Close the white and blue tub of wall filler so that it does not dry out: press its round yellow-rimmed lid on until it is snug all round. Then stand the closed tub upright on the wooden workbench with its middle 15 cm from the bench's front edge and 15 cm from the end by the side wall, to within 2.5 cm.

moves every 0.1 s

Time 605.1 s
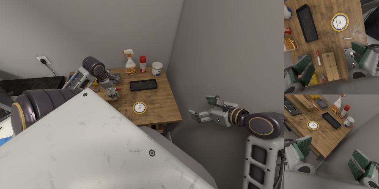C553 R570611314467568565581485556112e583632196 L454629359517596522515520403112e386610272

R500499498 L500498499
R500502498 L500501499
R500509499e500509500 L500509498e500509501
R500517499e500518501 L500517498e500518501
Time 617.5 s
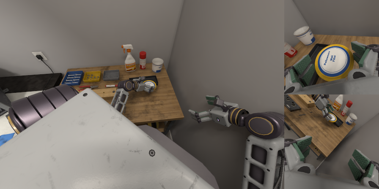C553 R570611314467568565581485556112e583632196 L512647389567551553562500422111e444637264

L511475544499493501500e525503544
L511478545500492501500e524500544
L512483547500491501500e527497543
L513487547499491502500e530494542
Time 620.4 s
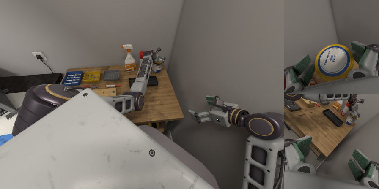C553 R570611313467568565581485556112e582632195 L537641462543557570585501447111e485614324

hold
hold
L500497498
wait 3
L499502499
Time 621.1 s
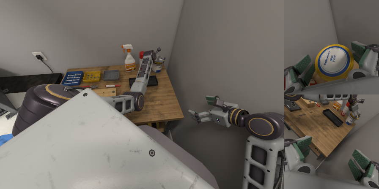C553 R570611313467568565581485556112e582632195 L537641462543557570585501447111e485614324

L499506499
L498504497
L497500495
L497498494
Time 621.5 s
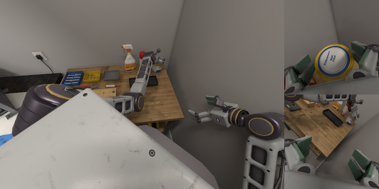C553 R570611313467568565581485556112e582632195 L536643461544557570585500447111e485615323

L497498494501500500500
L498500496504500497500
L499501498507500495500
L499500499505500497500
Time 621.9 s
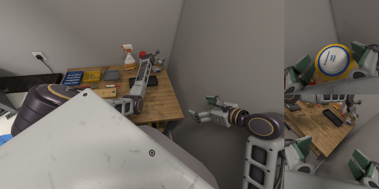C553 R570611313467568565581485556112e582632195 L535644460546551573585500447111e484617320

L500499499502500499510
L500499499
hold
hold
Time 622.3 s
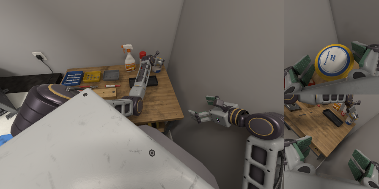C553 R570612313467568565581485556112e582632195 L536644460546550574585500447112e483618320

L499496499
L499488498
L500481498
L500485499
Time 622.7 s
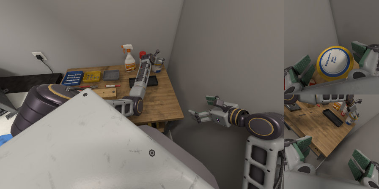C553 R570611313467568565581485556112e582632195 L536640460546549574585500447112e484618320

L500493499
hold
hold
hold
L500497499500500500480
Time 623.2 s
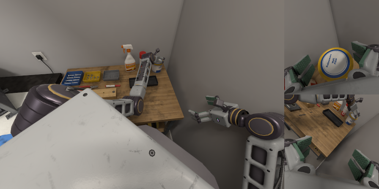C553 R570611313467568565581485556112e582632195 L536639460546549574585500447112e484617320

L501495500499500500460
L501495501
L501496501500500500460e497498506
L500497500500500500469e497499505
